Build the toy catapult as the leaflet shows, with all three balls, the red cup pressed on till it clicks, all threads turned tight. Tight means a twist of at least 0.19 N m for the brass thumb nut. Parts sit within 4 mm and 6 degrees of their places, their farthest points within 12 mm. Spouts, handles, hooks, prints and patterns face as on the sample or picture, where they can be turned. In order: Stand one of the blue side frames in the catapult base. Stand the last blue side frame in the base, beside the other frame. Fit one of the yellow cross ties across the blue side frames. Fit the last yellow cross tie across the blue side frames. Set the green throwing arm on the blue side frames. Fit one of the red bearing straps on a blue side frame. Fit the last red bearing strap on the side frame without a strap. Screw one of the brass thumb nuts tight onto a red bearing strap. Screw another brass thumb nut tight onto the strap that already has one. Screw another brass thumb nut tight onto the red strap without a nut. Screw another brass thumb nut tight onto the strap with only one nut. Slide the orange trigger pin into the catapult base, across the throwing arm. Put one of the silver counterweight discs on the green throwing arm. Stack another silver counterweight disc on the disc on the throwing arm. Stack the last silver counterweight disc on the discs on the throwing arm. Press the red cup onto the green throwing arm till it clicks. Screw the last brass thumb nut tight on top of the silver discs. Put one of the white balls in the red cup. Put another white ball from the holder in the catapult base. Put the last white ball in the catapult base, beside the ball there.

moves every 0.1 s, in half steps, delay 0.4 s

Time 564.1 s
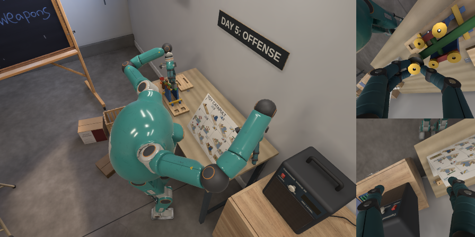C548 R578692380500600500491500600126t500425646i512574647m488574647e532663329 L494744558517590459537532587017t500517645i512482646m488483646e417716560

L500498500521604456500t500493498e500500500
L500500500521604456500t500494498i500506498e500504500
L500500498521604456500e496500498
L498500498521606454500t500492497i500506498e494508495
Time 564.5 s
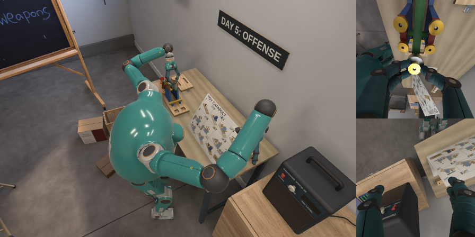C548 R578692380500600500491500600126t500425646i512574647m488574647e532663329 L495744558516591461594499535017t500517645i512482646m488483646e417714560

L498500498521606456500t500493497i500505498e492506495
L498500500521604456500t500492497i500506498m500505498
L498500500521604456500t500493497i500505498e498510498
L498500500521602456500t500493498e494510495
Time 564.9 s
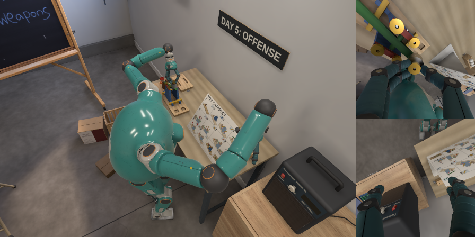C548 R578691380500600500491500600126t500425646i512574647m488574647e532663329 L495743558516592463585468458017t500517645i512482646m488484646e417714560

L498500500521602456500m500504499e492502495
L500502500521600458500e500510498
L500500502521600458500e500516498
L498502502521600458500e500512498
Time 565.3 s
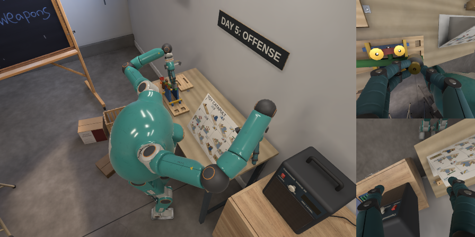C548 R578691380500600500491500600126t500425646i512574647m488574647e532663329 L494743558518592465518462409017t500517645i512482646m488484646e416717559

L498502502521600458500
L500500500515572469500e510522501
hold
L500500500500506498500
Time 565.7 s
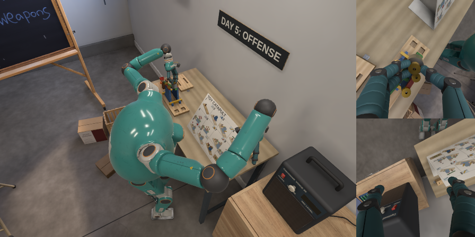C548 R578691380500600500491500600126t500425646i512574647m488574647e532663329 L494743558521591465441483421017t500517645i512482646m488483646e416720558

hold
L500500500500500500500
Lt500494498i500505499
L500500500500498502500t500497499i500502499m500502499e496490500
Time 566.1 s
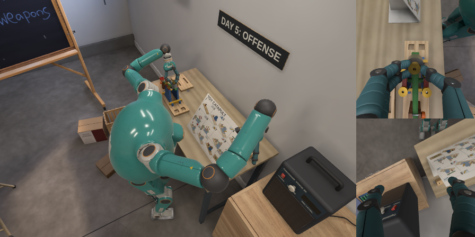C548 R578692380500600500491500600126t500425646i512574647m488574647e532663330 L494744558522591463409506460017t500517645i512482646m488483646e416723558

L500500500498492504500t500501500i500499500m500499500e492480499
L502498498492462515500t500502500i500498500m500498500
L502496498484424533500t500503500i500497500m500497500
L502498500479402542500e488450499
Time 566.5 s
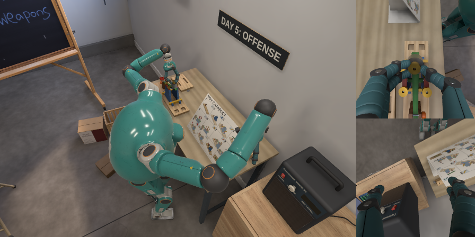C548 R578691380500600500491500600126t500425646i512574647m488574647e532663329 L494744558522590463409505460017t500517645i512482646m488483646e417723558

L502498500479394544500i500499500
L502498498479394544500t500501500m500499500
L502498498479398542500t500501500
L502500500479398542500e502482502
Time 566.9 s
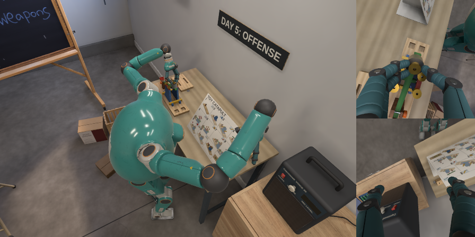C548 R578691380500600500491500600126t500425646i512574647m488574647e532663329 L494743558520591464431487429023t500520646i512480646m488481646e415717558

L502500502479398542500e508494505
L502502502479398542500e508502505
L502502502479398544500e508502505
L502500502477394544500e506500503
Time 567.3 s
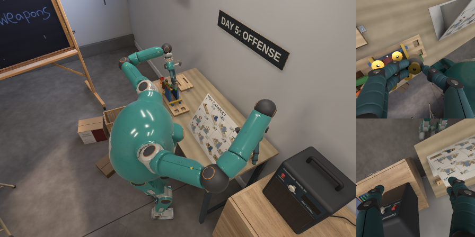C548 R578691380500600500491500600126t500425646i512574647m488574647e532663329 L494743557518592465508463407025t500521645i512479646m488480646e413707558

L502500502477394544500e506502503
L502500502479394546500e504498502
L500500502479394546500e504502502
L500502502479394544500e500500500
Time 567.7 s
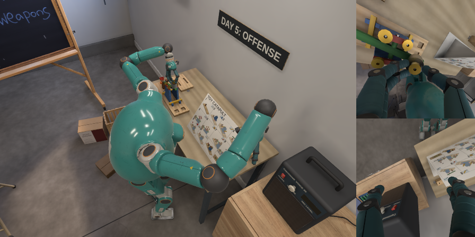C548 R578692380500600500491500600126t500425646i512574647m488574647e532663329 L495743558516592464578465448025t500522645i512479646m488480646e415707559

L500502502479394544500e498502500
L498502502477394546500e498504500
L498500502477394544500e494500497
L498502502479394544500e492498495
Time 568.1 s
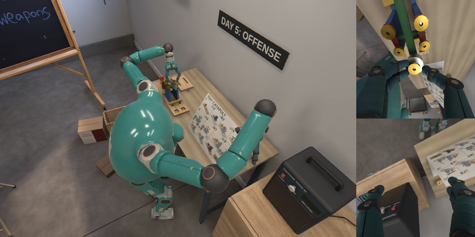C548 R578691380500600500491500600126t500425646i512574647m488574647e532663329 L495743558516591461596494526025t500522645i512479646m488480646e416707559

L498500500479394546500e492496495
L498500500477396544500e494504495
L496500500479398542500e489498493
L496500500479398544500e492504495
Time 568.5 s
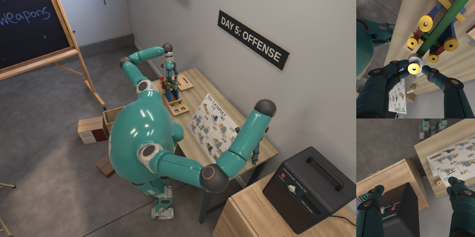C548 R578691380500600500491500600126t500425646i512574647m488574647e532663329 L494743559518590459545529584025t500522645i512479646m488479646e415707559

L498500498479398544500e492498495
L498500498479398542500e494500495
L498498498479396544500
L500500498482412536500
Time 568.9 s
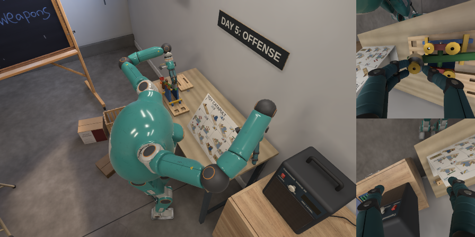C548 R578691380500600500491500600126t500425646i512574647m488574647e532663329 L494744559520589460464545582025t500522645i512479646m488479646e413707558

L500500498490452521500
L500500500
hold
hold
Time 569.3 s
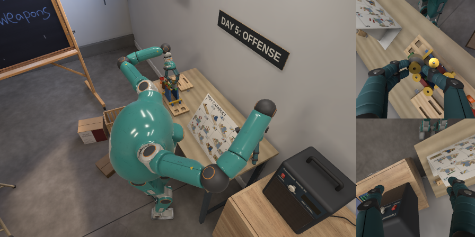C548 R578691380500600500491500600126t500425646i512574647m488574647e532663329 L494744558521590462408532524025t500522645i512479646m488479646e411705557

L498500500500508496500t500496500i500504500m500504500e502526502
L498500500503522490500e504546504
L500502500511554477500t500499500i500501500m500501500
L500504502518586464500t500496498i500502499m500502499
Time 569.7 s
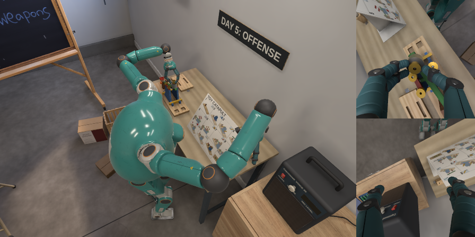C548 R578691380500600500491500600126t500425646i512574647m488574647e532663329 L494744558521590462405527511025t500522645i512479646m488479646e411702556

L502502502521600458500t500492497i500506498m500505498e513532507
L502500502521600458500t500491496i500507497m500507497
L502500500523602456500t500495499i500505499m500504499
L502500500523604456500i500505499m500504499e513518505
